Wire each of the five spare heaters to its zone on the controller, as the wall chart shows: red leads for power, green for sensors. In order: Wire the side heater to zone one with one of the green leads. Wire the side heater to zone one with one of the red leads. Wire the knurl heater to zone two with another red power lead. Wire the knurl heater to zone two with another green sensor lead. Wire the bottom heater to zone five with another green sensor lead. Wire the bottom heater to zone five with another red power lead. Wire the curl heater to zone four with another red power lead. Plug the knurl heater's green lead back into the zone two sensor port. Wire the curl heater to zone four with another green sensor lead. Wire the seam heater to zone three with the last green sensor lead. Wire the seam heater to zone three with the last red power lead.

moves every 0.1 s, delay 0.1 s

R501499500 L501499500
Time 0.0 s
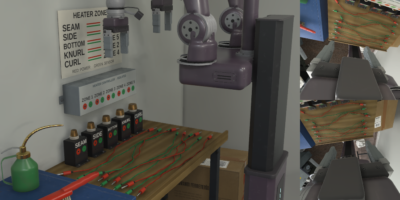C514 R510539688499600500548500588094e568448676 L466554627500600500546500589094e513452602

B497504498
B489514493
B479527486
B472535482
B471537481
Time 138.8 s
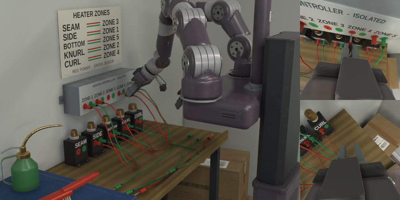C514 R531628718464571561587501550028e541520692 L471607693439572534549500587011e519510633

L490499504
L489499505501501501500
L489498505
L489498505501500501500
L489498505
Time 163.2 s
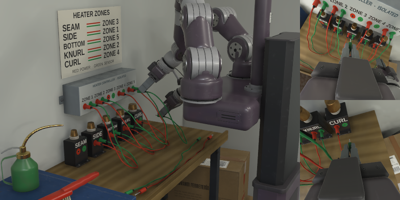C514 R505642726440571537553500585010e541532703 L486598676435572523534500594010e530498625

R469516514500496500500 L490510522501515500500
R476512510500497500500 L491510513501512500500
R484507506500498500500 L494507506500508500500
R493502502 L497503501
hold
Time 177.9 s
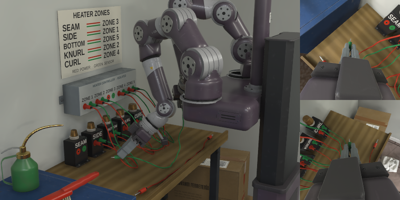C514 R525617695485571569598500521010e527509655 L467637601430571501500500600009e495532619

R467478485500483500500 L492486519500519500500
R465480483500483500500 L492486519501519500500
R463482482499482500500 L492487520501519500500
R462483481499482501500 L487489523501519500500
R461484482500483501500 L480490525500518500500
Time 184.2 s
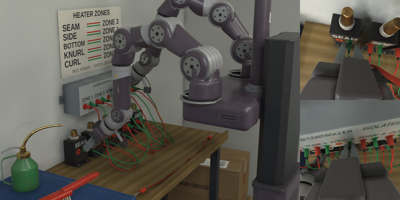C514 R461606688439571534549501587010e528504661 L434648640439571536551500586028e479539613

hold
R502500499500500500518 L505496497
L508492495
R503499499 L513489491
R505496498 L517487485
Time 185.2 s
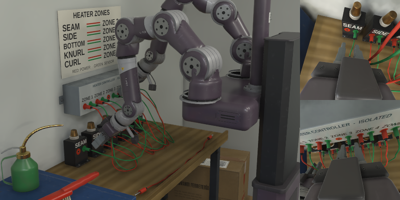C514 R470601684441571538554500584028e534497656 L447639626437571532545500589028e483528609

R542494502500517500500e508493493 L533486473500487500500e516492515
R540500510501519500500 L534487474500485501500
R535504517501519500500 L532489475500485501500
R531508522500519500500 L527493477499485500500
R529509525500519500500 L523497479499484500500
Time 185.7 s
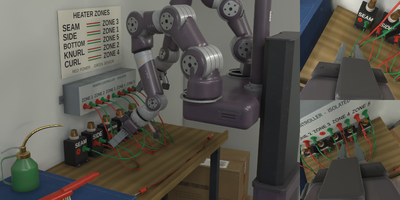C514 R490600688455571554577501563028e536494654 L465632612431571516522499598028e494525617

R528510526501519500500 L519501480500484501500
R527511526501519500500 L516504481500484501500
R527512526500519500500 L514505483500484500500
R528512525500519500500 L514507484500485500500
R530513522500518499500 L513507484499485500500
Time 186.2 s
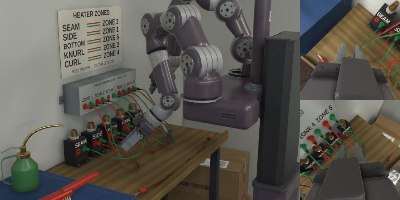C514 R506607704479571567596501530028e533499660 L474635601430571493489499599028e505529625

R533515520500518499500 L513507484499485500500
R538518516501519500500 L513507484500485500500
R542521510501519500500 L513507484500485500500
R545524503501517500500 L513507484500485500500
R547527497500515500500 L513507484500484500500
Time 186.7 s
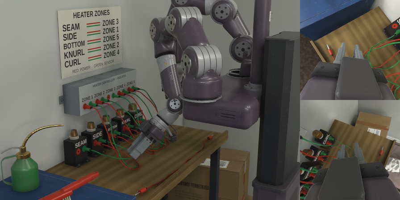C514 R525617711500571571600501499028e528509668 L480638593434571475464499593028e511534630

R547527492500513500500 L513508483500484500500
R547527488500512500500 L513509484500485500500
R546528487500512500500 L512509484500485500500
R544529488500511499500e487540508 L511510485500485499500e498505500
R539530491500511499500 L509513486500485499500e491513503
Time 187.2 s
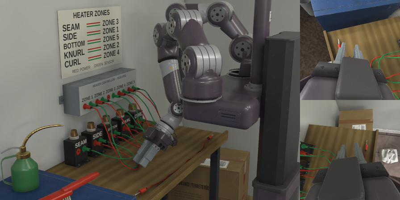C514 R550633706517571569597501475028e523528672 L487643585444570457439499579028e512539632

R532530494500512500500 L507516486500485500500
R523532498500513500500 L504518488500486500500
R515532501500512500500 L502518490500488500500
R509526502500510500500 L501514492500491500500
R505518502499507500500 L501508495500495500500
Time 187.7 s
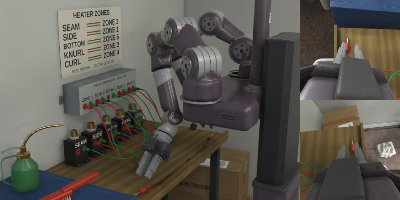C514 R563651705533570563588500453028e522547678 L489653578457570443420499560028e505548632

R502509501 L501503498500498500500
hold
R501499499500500501500
hold
R500499499
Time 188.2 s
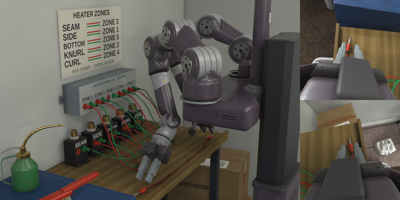C514 R564654705535571561587501450028e523549679 L489654578458570443419500558028e504549632

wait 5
L501499498
hold
hold
hold
R501503500500499500495 L500504498501501500495
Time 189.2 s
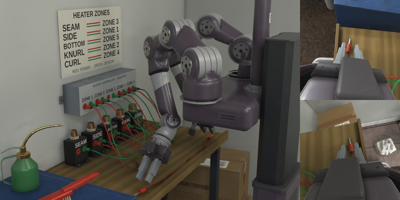C514 R564654705535571561587501450028e523548679 L489654578458570443419500559028e504549632

R502507501500498500500 L501509496
R502509501 L501510496500501499500
R502509500500499500500 L501509497500501499500
R500508499 L500509499
R500508499 L501509499
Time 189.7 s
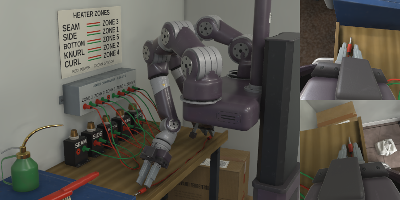C514 R564659706534571562588500452023e523554680 L489659577458571444420500560023e503554631

R500507499 L501507500
R501506499 L501506500
hold
L500501499
R500499499500500500477 L500500499500501500477
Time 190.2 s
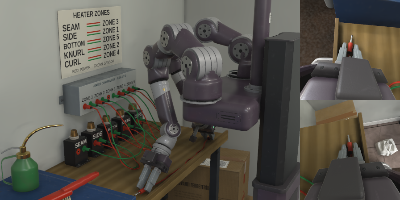C514 R564661706534571562588500452023e523556680 L489662577458571444420500560023e503557631

hold
hold
hold
hold
hold
R500494499 L501492501
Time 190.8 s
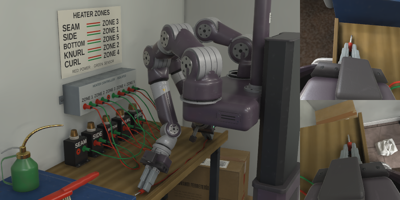C514 R564661706534571562588500452013e523556680 L489662577457571444420500561012e503557631

R499487497 L502485503
R497478496501498500500 L500478506500503500500
R494472496501496500500 L496475509500508500500
R489468497500492499500 L491479512500513500500
R484466499500487499500 L487484514500516500500
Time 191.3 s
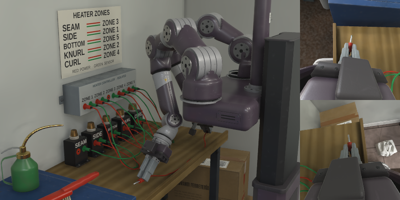C514 R561649705529571564591500458013e522544676 L488652581452572450428500569012e506546632

R481467500500485500500 L486487515500517500500
R481467500500484500500 L486488515500518501500
R481467500501483500500 L486488515500518501500
R480468499501483500500 L486488515501518500500
R477469497500484500500 L486488514500518500500
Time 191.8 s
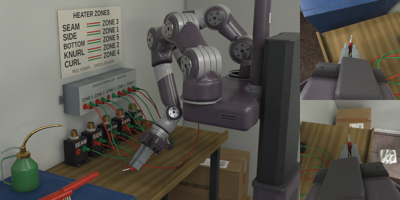C514 R550632705509571570599500487013e525526670 L480645590438572468455500589012e506539630

R474470494500484500500 L486489515500518500500
R471472490501483500500 L487489515500518500500
R468475487501483500500 L487488515501518500500
R464477484500484500500 L487488515501518500500
R462478481499484500500 L488488515500518500500
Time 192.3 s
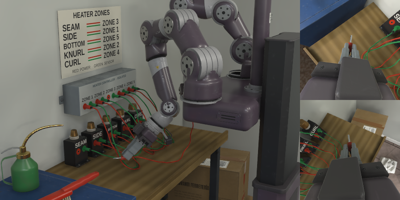C514 R533617699487571569598500518013e529509660 L472639598431572491487500599011e500533624

R461480478500484500500 L488488515500518500500
R459482476500484500500 L488488516501518500500
R459484475499485500500 L488489516501518500500
R459486474499485501500 L488489516500518500500
R459487474499486501500 L486489517500518500500
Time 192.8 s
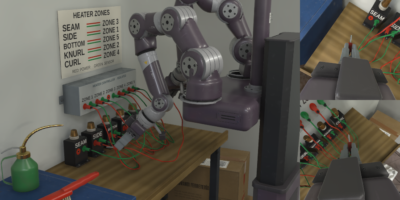C514 R509607685466571562588500548012e534499649 L464632608433572517525500597012e491526613

R459487474499486500500 L482491519500517499500
R458488475500485500500 L472495523501515500500
R457489477500485500500 L463499526501512500500
R459492481499485500500 L458503527500508500500
R461495486499486500500 L459507526500506499500
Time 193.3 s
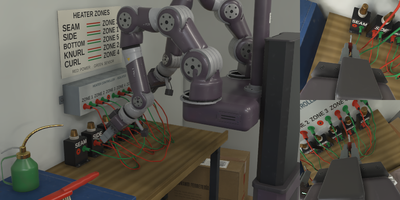C514 R485602673452572550572500570012e535495645 L445632622438572532546500589012e482521604

R464500493499486501500 L469514521500504500500
R466503498499487501500 L480521513500502500500
R468507504500487500500 L491528507501501500500
R470509508500488500500 L498531503
R478508508500491501500 L501526500
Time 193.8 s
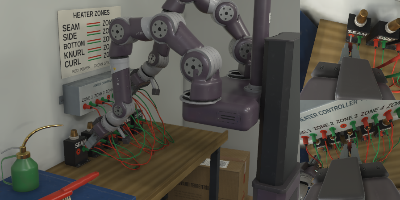C514 R468605673442572539555500583012e529500650 L437644627440572534549500587012e476534605

R487506506500494501500 L502518499
R495503503 L503509499
hold
hold
hold
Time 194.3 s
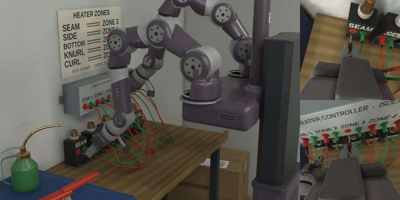C514 R465606675440572536551500586012e528502652 L437649627440572534549499587012e475539606

hold
hold
hold
hold
hold
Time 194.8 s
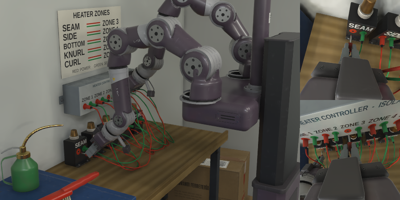C514 R465606675440572536551500586012e528502652 L437649627440572534549499587011e475539606

hold
L501499501
hold
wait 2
L499498503499501501500
L495497506
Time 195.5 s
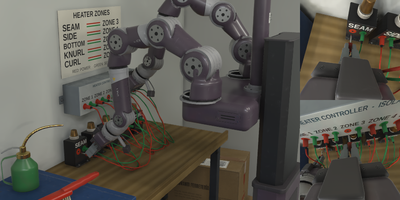C514 R465606675440572536551500586012e528502652 L437649627440572534549500587011e475539606

L493497506500501501500
L493498505
L491499505
L489498507
L488498508501500501500
